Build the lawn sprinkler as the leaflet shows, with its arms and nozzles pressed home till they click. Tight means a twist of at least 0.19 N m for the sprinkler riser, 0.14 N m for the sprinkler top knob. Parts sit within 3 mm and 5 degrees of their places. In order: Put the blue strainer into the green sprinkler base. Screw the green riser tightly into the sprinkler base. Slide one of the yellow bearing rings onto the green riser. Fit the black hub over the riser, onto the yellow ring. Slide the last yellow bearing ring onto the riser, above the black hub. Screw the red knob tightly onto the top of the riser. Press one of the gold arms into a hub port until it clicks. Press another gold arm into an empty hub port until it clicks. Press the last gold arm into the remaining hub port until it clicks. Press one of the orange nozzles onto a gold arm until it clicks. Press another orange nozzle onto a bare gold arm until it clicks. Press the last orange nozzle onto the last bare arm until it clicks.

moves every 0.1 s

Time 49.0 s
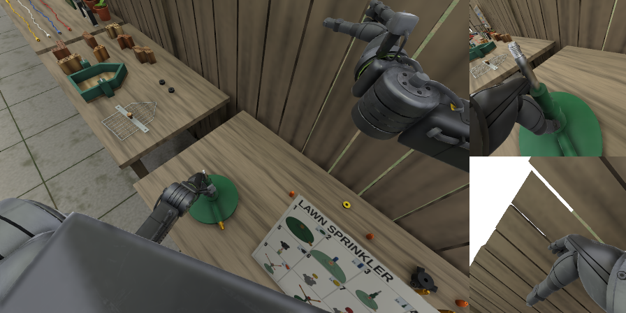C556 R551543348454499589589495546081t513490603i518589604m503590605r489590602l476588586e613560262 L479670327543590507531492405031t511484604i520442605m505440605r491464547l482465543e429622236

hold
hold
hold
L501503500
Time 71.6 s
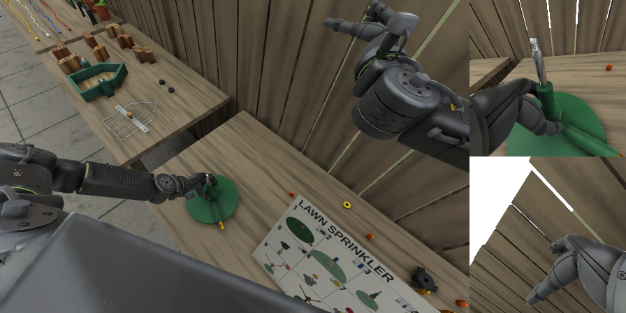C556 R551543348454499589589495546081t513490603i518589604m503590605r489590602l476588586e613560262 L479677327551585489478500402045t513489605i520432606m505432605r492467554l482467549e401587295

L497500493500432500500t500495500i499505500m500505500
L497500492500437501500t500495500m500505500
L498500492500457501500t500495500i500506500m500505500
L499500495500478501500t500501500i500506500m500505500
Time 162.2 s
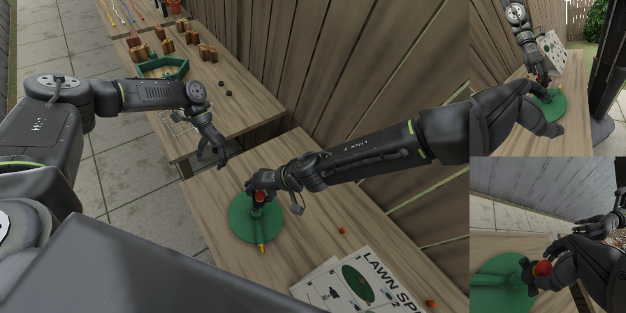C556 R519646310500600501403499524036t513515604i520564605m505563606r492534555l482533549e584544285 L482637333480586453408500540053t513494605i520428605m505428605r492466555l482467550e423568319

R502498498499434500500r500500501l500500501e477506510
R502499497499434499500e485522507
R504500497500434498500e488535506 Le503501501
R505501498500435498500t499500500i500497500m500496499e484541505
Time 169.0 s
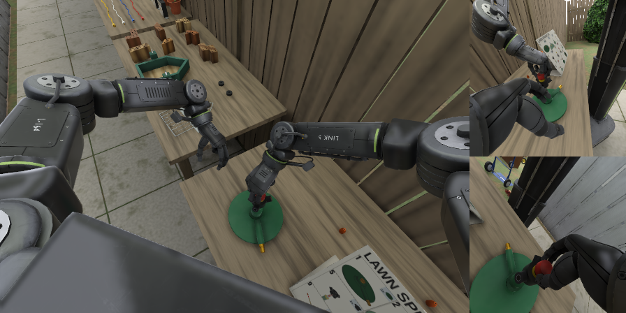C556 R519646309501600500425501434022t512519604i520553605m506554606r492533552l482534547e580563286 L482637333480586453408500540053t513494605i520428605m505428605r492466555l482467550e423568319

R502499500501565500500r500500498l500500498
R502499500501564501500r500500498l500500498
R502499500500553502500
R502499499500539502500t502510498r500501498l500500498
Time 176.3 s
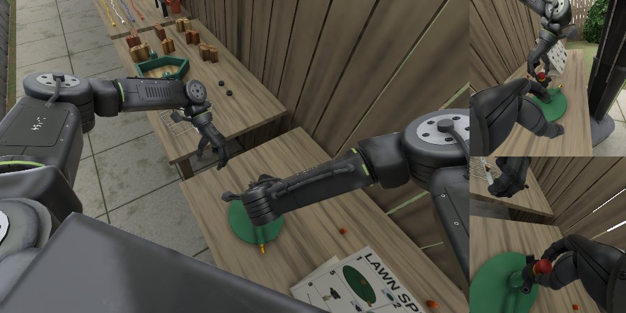C556 R520646309501600500538500593025t513519604i521556606m506557606r492536547l482535543e575561288 L482637332480586453408500540053t513494605i520428605m505428605r492466555l482467550e423568318

R502499498500481500500t500497500i499501499m500502499
R501500499500461500500t500496500i500502499m499503499e528493491
R499500499500445501500i500506499m499506500r500499503l501498502e544497483
R500499499500437501500t500499500i500506499l500499502
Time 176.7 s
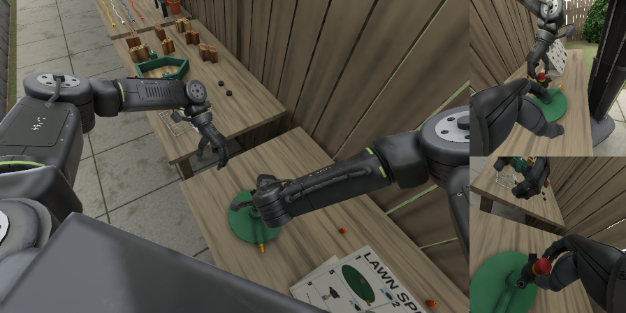C556 R520647310501600499502501600032t513516604i520560605m505560605r492536548l482535543e581559286 L482637332480586453408500540053t513494605i520428605m505428605r492466555l482467550e423568319

R500499499501434501500m500503500r500498506l500498505
R500498499501434501500i500501500
R500498499501434501500r500500503l500500503
R500498499500434501500r500500502l501500501
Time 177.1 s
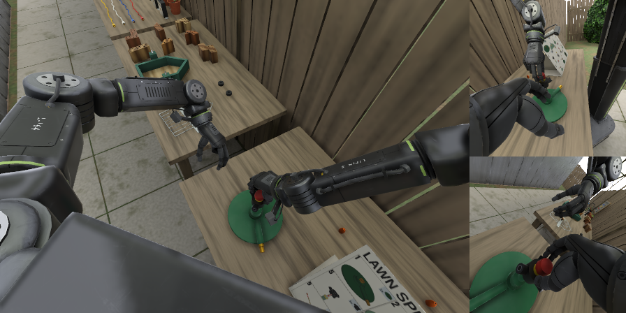C556 R519647310501600500431500573036t513516604i520564605m505563605r492534554l482533548e588551283 L482637333479586453408500540053t513494605i520428605m505428605r492466555l482467550e422568319

R501498499500434500500r500500502l501500501
R501499499500434500500e469483513
R501498498500434500500l500500501e474498511
R502499497499434499500l500500501e482515508
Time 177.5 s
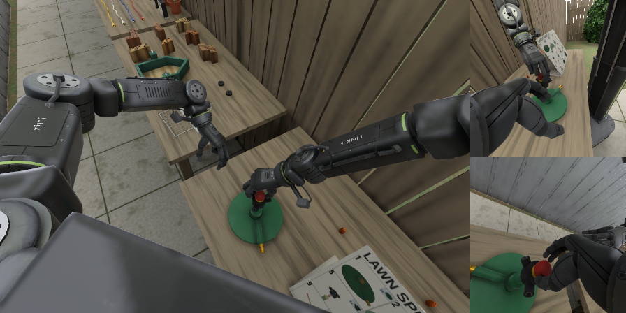C556 R518646310499600501400499503036t513515604i520564605m505563605r492534555l482533549e580544287 L482637333480586453408500540053t513494605i520428605m505428605r492466555l482467550e423568319

R504500497499434499500e487531506 Le502500501
R505500498500435498500t499500500m500499500e487541505 Le502499501
R505500499500435498500t499500500i500496500m500495500e484546503
R505500500500436498500e474541504
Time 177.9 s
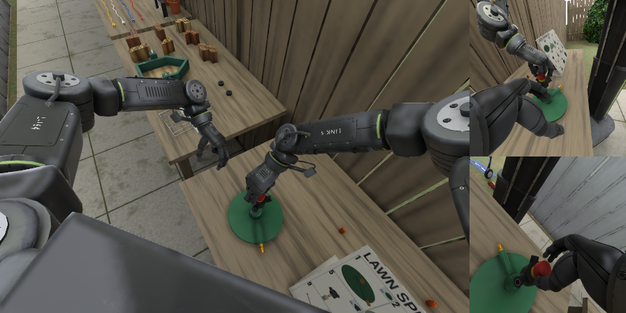C556 R518646309498600500428499431035t513515604i520563605m505562605r492534555l482533550e576555288 L482637332479586453408500540053t513494605i520428605m505428605r492466555l482467550e422567319

R504500500500451498500i500496500m500495500e474528504
R503500499500472498500i500496500m500495500
Ri500496500m500495500
Ri500496500m500495500
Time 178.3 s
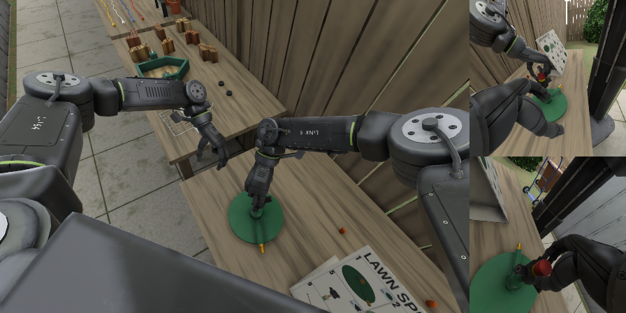C556 R520646309500600500463500407030t513515604i520557605m505556605r492534555l482533550e570562289 L482637332480586453408500540053t513494605i520428605m505428605r492466555l482467550e423567319

Ri500496500m500501500
Ri500496500m500501500
Ri500496500
R501499499500501500500t500503500i499500500m500498499
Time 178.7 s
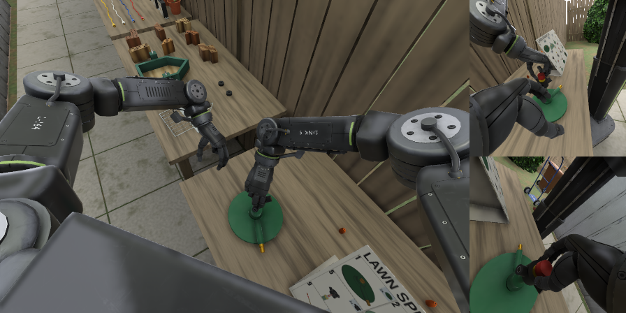C556 R520646309500600500464500407028t513515604i520554605m505557606r492534555l482533550e569562290 L482637333480586453408500540053t513494605i520428605m505428605r492466555l482467550e423567319

R501499499500505500500t501508499i499498499m500496498r500500499l500500499
R501500499501521500500t501512498i499496498m500493498r500500497l500500498
R501500499501540500500t501512498i499494498m500493498l501500498e536505488
R501499499501555500500t501511498i499493499m499492498l501500498e548509482
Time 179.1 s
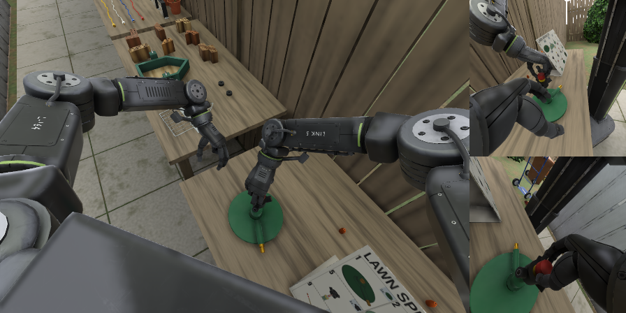C556 R520647309501600500445501417022t513520604i520554605m506556605r492534553l482533548e575562288 L482637332480586453408500540053t513494605i520428605m505428605r492466555l482467550e423567319

R501499499500562501500r500500498l501501498
R501499500500565501500m499491497r500500498
R501499500500564501500i499493498m500491497r500500498l500500498
R501499500500552501500r500500498l500500498
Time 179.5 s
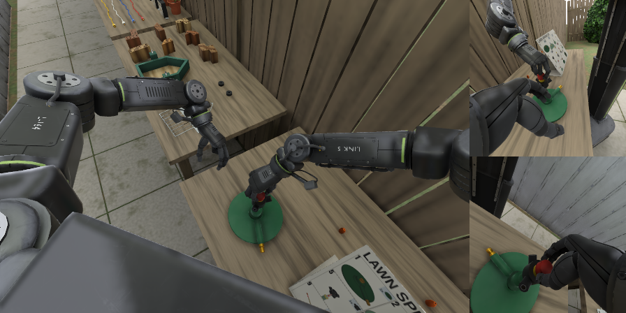C556 R519647310501600500403501477022t513521604i520554606m505556605r492534551l483534546e589560282 L482637333480586453408500540053t513494605i520428605m505428605r492466555l482467550e423567319

R502499500501537501500
R502499500501526501500r500500498l500500498
R502500499501521501500
R502499499500520501500
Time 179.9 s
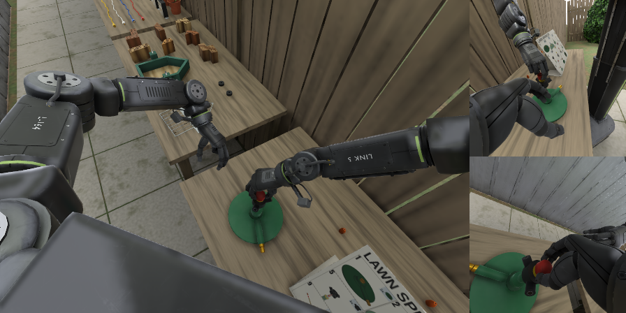C556 R519647310500600500401500515022t513520604i520554606m505555605r492534549l482533544e588550284 L482637333480586453408500540053t513494605i520428605m505428605r492466555l482467550e423567319

R501499499500520501500r500501499l500501499
R501499499500522500500e479480508
R502499499500528500500e485487505
R503499499500534499500e493494502
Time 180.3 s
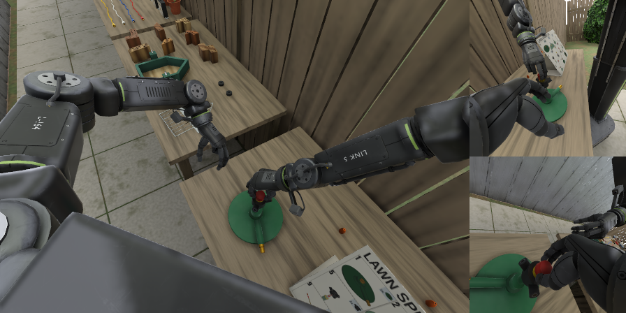C556 R519646310498600500409498540022t513519604i520552605m505554605r492535548l482534543e581542286 L482637332479586453408500540053t513494605i520428605m505428605r492466555l482467550e423567319

R504500499500540498500t501512497i499495498m500493497r499501499l500501500e498502501
R503499499500548499500e506515499
R503499499500556499500e517536495
R503499498500562500500e521560490
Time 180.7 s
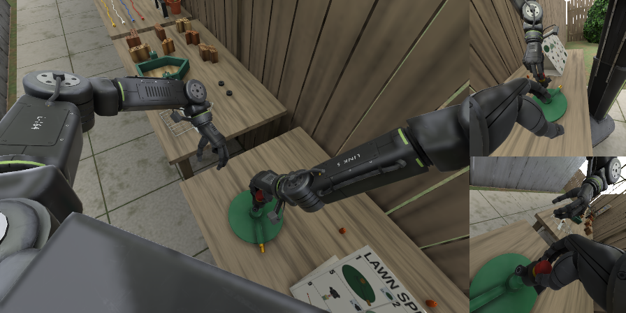C556 R519646310499600501443499582022t513519604i520553605m506554605r491536547l482535543e583547286 L482637333480586453408500540053t513494605i520428605m505428605r492466555l482467550e423567319

R504499498499564499500e514572488
R504500497499565499500e494563494
R503500496499563500500t500509499i499495499m499494498e461516514
R502500497501547500500t499503499i500498499m500497499e453486521
